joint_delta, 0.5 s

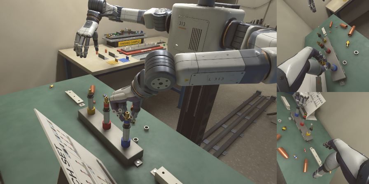R joints 71 82 -60 124 87 -65 12, 466 -302 231, 0 0 -100, 86 50 0, 96, tips 15 -12 123, 21 106 124, 4 106 125, -13 107 122, -28 104 102. L joints 95 42 -102 87 121 -54 -48, 576 128 151, 0 0 -100, -14 99 0, 9, tips 20 -36 125, 24 -61 126, 5 -58 125, -11 -43 56, -22 -42 51. Torso joints 692. Base. Camera 879 489 502, -60 -64 -48, -75 66 7

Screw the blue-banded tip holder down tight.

R496502494501496508499500t500500500i500500500m500500500r500500500l500500500 L486500513499489498502491t493482493i498513495m501505498r500500500l500500500 T505 B500500500
